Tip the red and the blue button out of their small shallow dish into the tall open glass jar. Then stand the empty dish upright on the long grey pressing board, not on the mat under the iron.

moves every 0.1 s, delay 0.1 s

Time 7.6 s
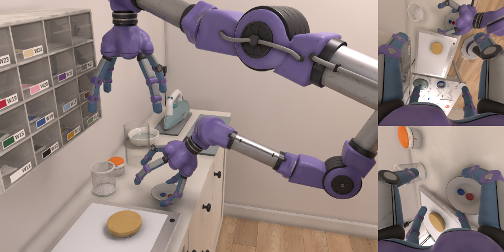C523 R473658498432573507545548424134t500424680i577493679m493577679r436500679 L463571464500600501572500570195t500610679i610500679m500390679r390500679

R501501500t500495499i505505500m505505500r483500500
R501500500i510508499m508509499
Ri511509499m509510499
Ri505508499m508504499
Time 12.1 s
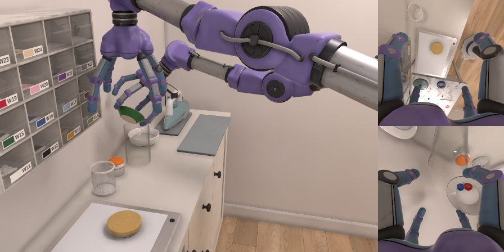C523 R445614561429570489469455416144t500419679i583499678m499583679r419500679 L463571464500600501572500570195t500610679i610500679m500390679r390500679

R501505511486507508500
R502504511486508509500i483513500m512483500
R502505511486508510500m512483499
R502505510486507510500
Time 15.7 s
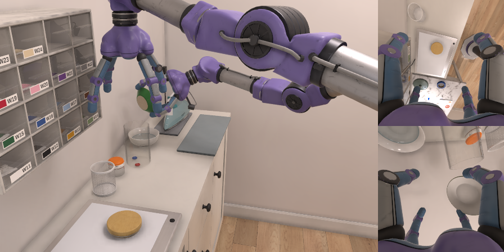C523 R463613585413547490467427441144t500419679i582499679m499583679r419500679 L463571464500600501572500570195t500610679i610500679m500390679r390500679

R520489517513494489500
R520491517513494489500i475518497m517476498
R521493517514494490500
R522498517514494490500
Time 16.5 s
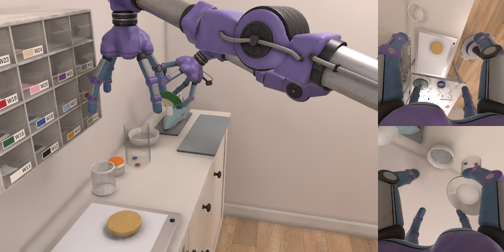C523 R482611600432573502465470411145t500419679i582499679m499583679r419500679 L463571464500600501572500570195t500610679i610500679m500390679r390500679

R523512515515494492500i475519497m518474497
R523515515515494492500
R522516514515494493500
R521518512515494493500
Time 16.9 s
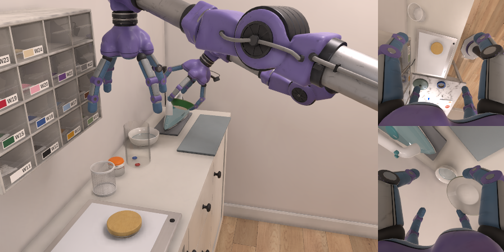C523 R492617607440579514472495404145t500419679i582500679m499583679r419500679 L463571464500600501572500570195t500610679i610500679m500390679r390500679

R521520512516494493500i474519497m519473497
R520522511516494494500
R519524509516494495500
R519525508516494495500m519472497
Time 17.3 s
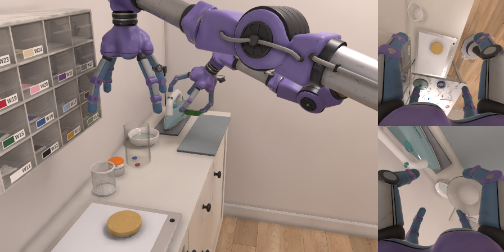C523 R501627612446579528482521404145t500419679i582500679m499583679r419500679 L463571464500600501572500570195t500610679i610500679m500390679r390500679

R518528508516494495500
R518532508515495496500
R516532507512496497500
R513530505508497498500m519471497
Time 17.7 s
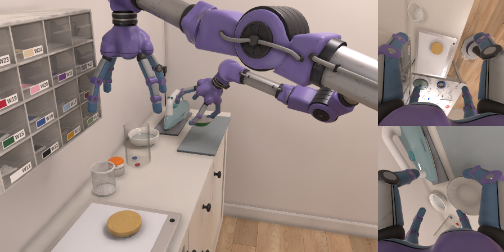C523 R509638616448576540491541409145t500419679i582500679m499583679r419500679 L463571464500600501572500570195t500610679i610500679m500390679r390500679

R509527504505498499500i474520497
R506525503m519471496
R503520501501500500500
R501516500i473520497m520470496
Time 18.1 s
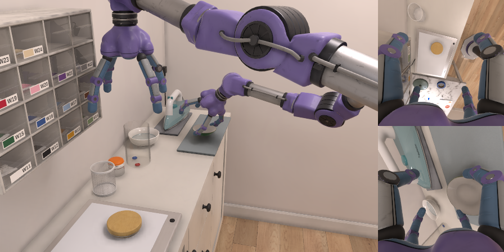C523 R512651617448574543494547412145t500419679i582500679m499583679r419500679 L463571464500600501572500570195t500610679i610500679m500390679r390500679

R501512500
R500508500t500497500i476520498m520473497r497500500
R500505500
R500503500i476520498
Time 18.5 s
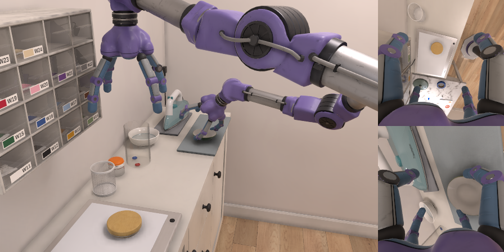C523 R512655617448573543494547412147t500417679i583500679m500583679r417500679 L463571464500600501572500570195t500610679i610500679m500390679r390500679

Ri476519498m520474497
hold
Ri477519498
hold
Rt500496500i481519499m520478499r496500500
R500501501t500487500i495520502m521492502r484500500
R499500501t500477500i504520504m522505505r475500500
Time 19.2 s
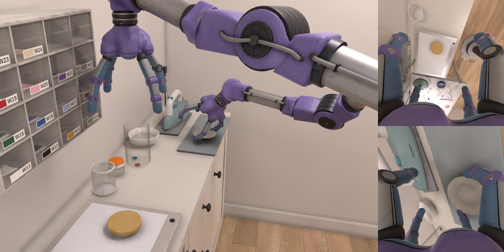C523 R512654618448574544494547412155t500411679i585501680m502585680r411500679 L463571464500600501572500570195t500610679i610500679m500390679r390500679

R499500501t500479500i507519504m519507504r480500500
R499503502t500489500i511515501m516509501r489500499
R498502502t500497499i510514498m510507499
R498503501t500499500i511510497m507507499
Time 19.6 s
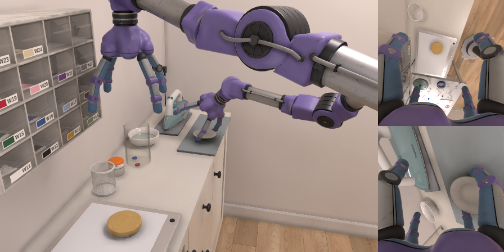C523 R511652618448574543494547412189t500391679i599512683m513599683r391500679 L463571464500600501572500570195t500610679i610500679m500390679r390500679

R499503501t500499500i511507496m503507498
R499504502i510503496m500507497
R498503502i510500495m498506496
R498502502i511498495m496506497
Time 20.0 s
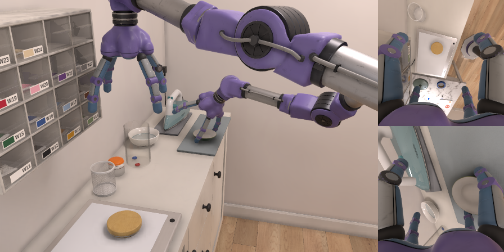C523 R510652619449574543494547412196t500390679i604515682m514606681r390500679 L463571464500600501572500570195t500610679i610500679m500390679r390500679

R498501502i512496495m494505498
R498499502i510495496m490502499
R498498502i507495497m490500500
R498498502i500490500
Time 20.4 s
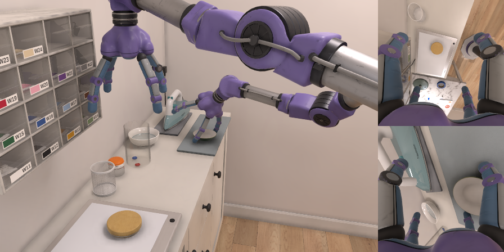C523 R509651620448574543494547412196t500390679i615510677m503610679r390500679 L463571464500600501572500570195t500610679i610500679m500390679r390500679

Ri495491502
R499499500m499500500
Ri496497501
hold
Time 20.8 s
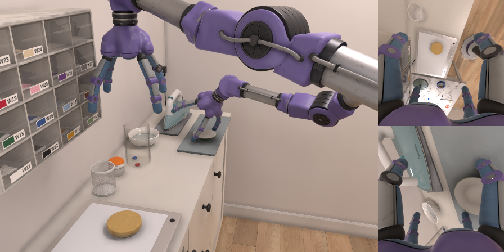C523 R509651620448574543494547412196t500390679i610500679m500609679r390500679 L463571464500600501572500570195t500610679i610500679m500390679r390500679

hold
R500497500
R501492499
R504486497
R506482495
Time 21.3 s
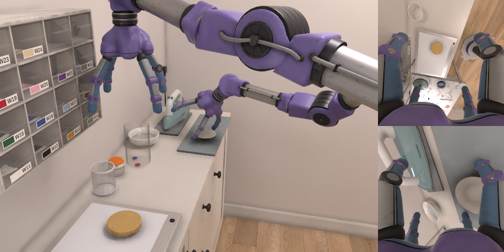C523 R509649620448573544493547412196t500390679i610500679m500609679r390500679 L463571464500600501572500570195t500610679i610500679m500390679r390500679

R509476493
R512472491
R517469487
R521466484
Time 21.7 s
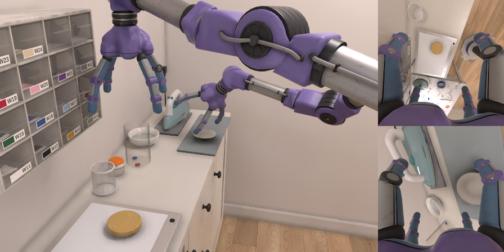C523 R514638616448573544493548412196t500390679i610500679m500609679r390500679 L463571464500600501572500570195t500610679i610500679m500390679r390500679

R522468483
R521473483
R517480486
R512486489
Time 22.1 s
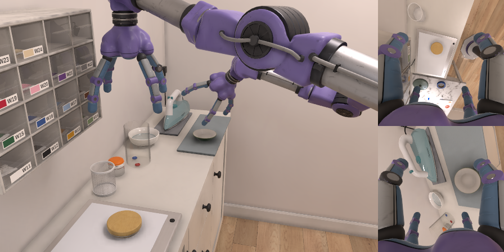C523 R523625609448573544493548413196t500390679i610500678m500610679r390500679 L463571464500600501572500570195t500610679i610500679m500390679r390500679

R507493494
hold
hold
hold
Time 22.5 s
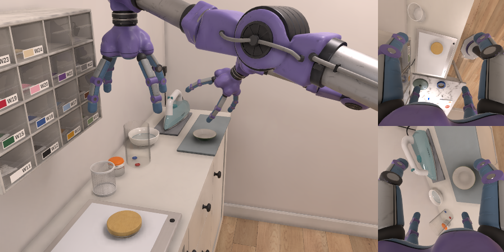C523 R525622607448573544493548412196t500390679i610500678m500609679r390500679 L463571464500600501572500570195t500610679i610500679m500390679r390500679

R500500500
hold
hold
hold
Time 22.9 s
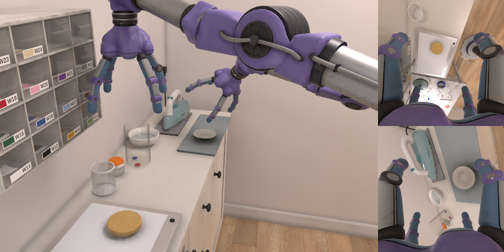C523 R525622607448574543494547412196t500390679i610500678m500609679r390500679 L463571464500600501572500570195t500610679i610500679m500390679r390500679

hold
hold
hold
hold
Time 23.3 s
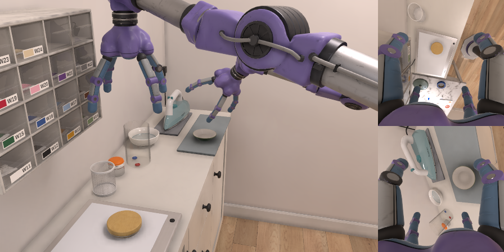C523 R525622607448574543494547412196t500390679i610500678m500609679r390500679 L463571464500600501572500570195t500610679i610500679m500390679r390500679

done
